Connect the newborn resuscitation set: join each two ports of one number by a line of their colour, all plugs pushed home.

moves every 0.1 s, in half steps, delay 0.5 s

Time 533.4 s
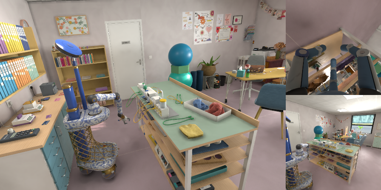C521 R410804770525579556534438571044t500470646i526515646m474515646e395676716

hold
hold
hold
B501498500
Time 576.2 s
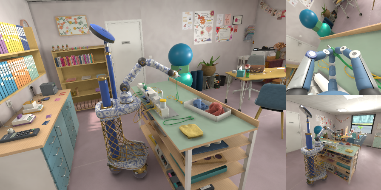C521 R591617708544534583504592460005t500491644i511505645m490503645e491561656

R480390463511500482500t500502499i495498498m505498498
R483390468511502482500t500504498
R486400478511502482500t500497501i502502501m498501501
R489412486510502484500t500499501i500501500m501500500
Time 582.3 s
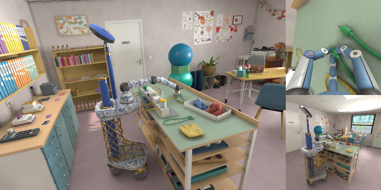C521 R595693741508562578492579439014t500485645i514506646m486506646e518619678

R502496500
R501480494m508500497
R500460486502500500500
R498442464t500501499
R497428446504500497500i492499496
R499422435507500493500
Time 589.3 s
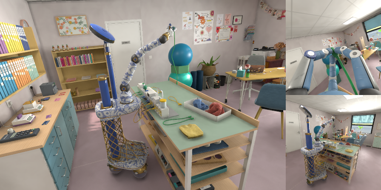C521 R580487691554462575567573489011t500488644i513505645m486505645e476551649

Rt499500500
Rt499500500
Rt499500500
Rt499500500
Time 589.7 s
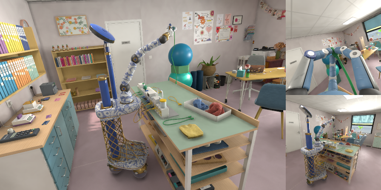C521 R580487691554462575567573489011t500488645i513505645m486505646e475551650

Rt499500500
Rt499500500
Rt499500500
Rt499500500i492498497
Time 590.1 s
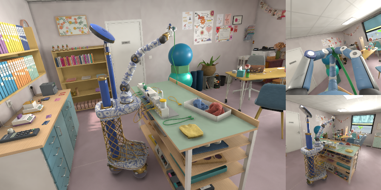C521 R580487691554462575567573489011t500488645i513505645m486505646e475551650

Rt499500500
Rt499500500
Rt499500500
Rt499500500
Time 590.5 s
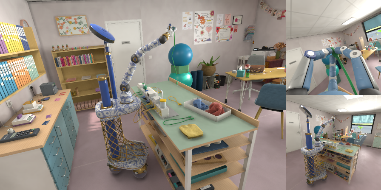C521 R580487691554462575567573489011t500488645i513505645m486505646e475551650

Rt499500500
Rt499500500
Rt499500500
Rt499500500
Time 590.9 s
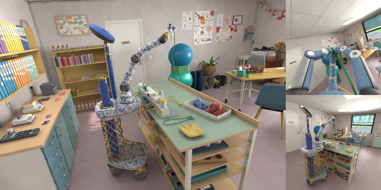C521 R580487691554462575567573489011t500488645i513505646m486505646e475551650

Rt499500500m510498495
Rt499500500
Rt499500500
Rt499500500m509499496
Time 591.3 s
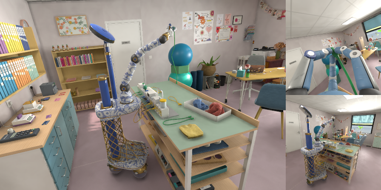C521 R580487691554462575567573489011t500488645i513505646m486505646e475551650

Rt499500500
Rt499500500
Rt499500500m510499496
Rt499500500
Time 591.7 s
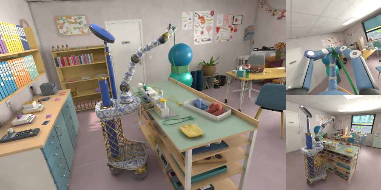C521 R580487691554462575567573489011t500488645i513505646m486505645e475551650

Rt499500500
Rt499500500
Rt499500500
Rt499500500
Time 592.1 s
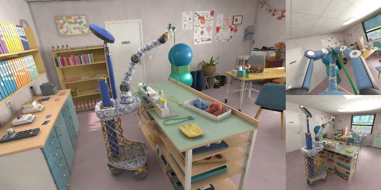C521 R580487691554462575567573489011t500488645i513505646m486505645e475551650

Rt499500500 B499500500
Rt499500500 B495502500
Rt499500500 B488504500
Rt499500500 B481507500
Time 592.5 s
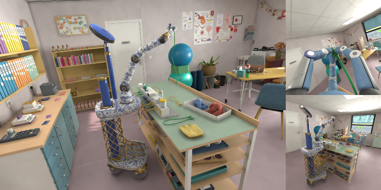C521 R580487691554462575567573489011t500488645i513505646m486505645e475551650

Rt499500500i491497496 B473509500
Rt499500500 B467511500
Rt499500500 B461514500
Rt499500500 B456516500
Rt499500500 B451517500
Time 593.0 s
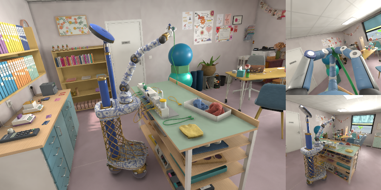C521 R578487691554462575567574489011t500488645i513505646m486505645e472551650

Rt499500500 B447518500
Rt499500500 B445519500
Rt499500500 B444519500
Rt499500500 B443520500
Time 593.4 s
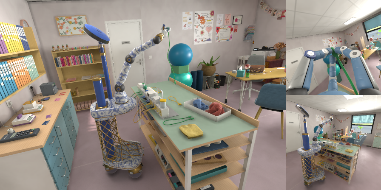C521 R565487692554462575567573489011t500488645i513505646m486505645e458551651

Rt499500500 B443520500
Rt499500500 B444519500
Rt499500500 B446518500
B450518500
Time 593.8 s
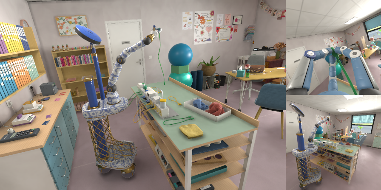C521 R538487694554462575567573489011t500488645i513505646m486505645e434551653

B454516500
B459514500
B465512500
B471510500
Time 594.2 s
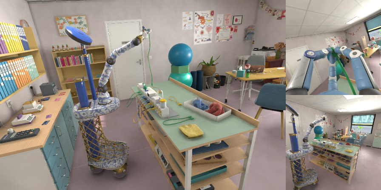C521 R515487696554462575567573489011t500488645i513505646m486505645e407551655

B477508500
B485505500
B493503500
hold
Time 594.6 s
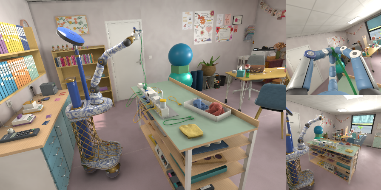C521 R490487699554462575567573489011t500487645i513505646m486505645e385551657

hold
hold
hold
hold
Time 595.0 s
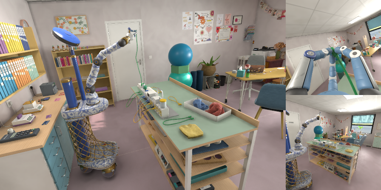C521 R479487699554462575567573489011t500487645i513505646m486505645e375551658

hold
R494500525500496500500
R488500549500494500500
R485500547500496500500
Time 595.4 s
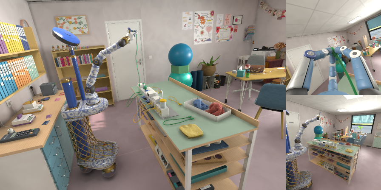C521 R479487700554462575567573489011t500487645i513505646m486505645e374551658

R483498533
R481498530
R480500536498498500500
R475500543
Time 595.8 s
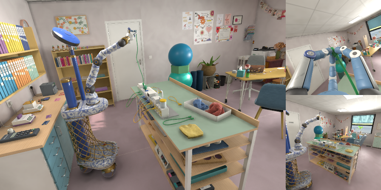C521 R478487701553462576567573490011t500487645i513505646m486505645e374551659

R469500546
R464500553
R461498561
R460498567
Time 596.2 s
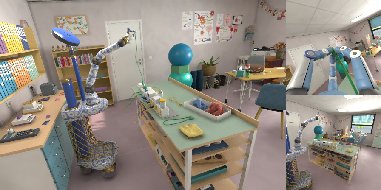C521 R475487711552462576567573491011t500487645i513505646m486505645e370549661

R455500570
R450500577
R449504583500500502500
R453526585502500514500m509498496
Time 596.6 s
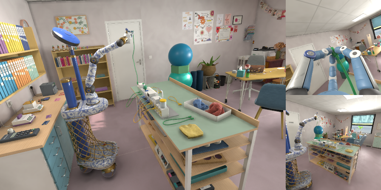C521 R468488721551463577567573491011t500487645i513505646m486505645e364546664

R457550582505500528500
R462578575507500539500
R469600572508498547500
R475610567506498548500m510499496
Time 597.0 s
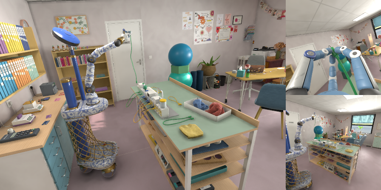C521 R459488737551463577567573491011t500487645i513505646m486505645e356544666

R478610562501500544500
R481612556499500541500
R484612551496498537500
R485614547494498536500
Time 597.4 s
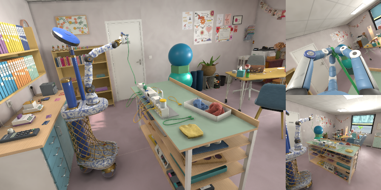C521 R449499756558470576553585493011t500487645i513505646m486505645e347543667

R489614542493498534500
R490614538491498530500
R493614532490500528500
R498616525488500528500m509498496e537506504
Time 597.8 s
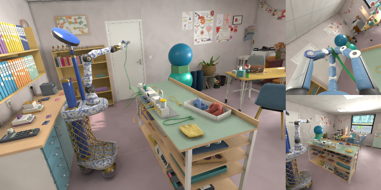C521 R444523769564489576522598496011t500487645i513505646m486505645e344542668

R499616520486500527500e548508498
R506612511485500523500e549510500
R506614511485500521500
R510614509483504519500
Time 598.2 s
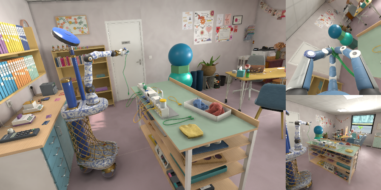C521 R442548778564508577497600491011t500487645i513505646m486505645e347543670

R511614506483508517500
R513612506483512517500
R513612504480514515500
R516612501480516511500
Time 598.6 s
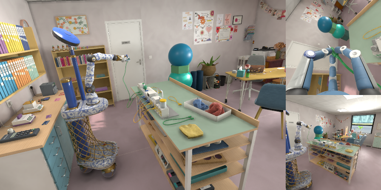C521 R442573782561527575478596482011t500487645i513505646m486505645e355544671

R516610501479518510500
R514610502479520510500
R516610499481520507500
R514610498481520505500i491498495m509497496
